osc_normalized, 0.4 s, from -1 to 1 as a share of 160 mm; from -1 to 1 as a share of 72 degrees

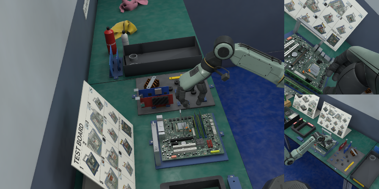R 575 -7 101, -1 -6 -100, 99 17 -2, 25, tips 19 34 148, 31 78 150, 8 78 149, -14 49 79. Base. Camera 490 1070 991, 20 -77 -61, -98 -16 -12

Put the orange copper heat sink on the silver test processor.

[0.359, -0.387, 0.125, 0.015, -0.001, -0.079, 0.00, -0.001, -0.086, 0.000, 0.000, 0.086, 0.000, 0.000, 0.087, 0.000, 0.000, 0.000, 0.000, 0.000, 0.000, 0.000]
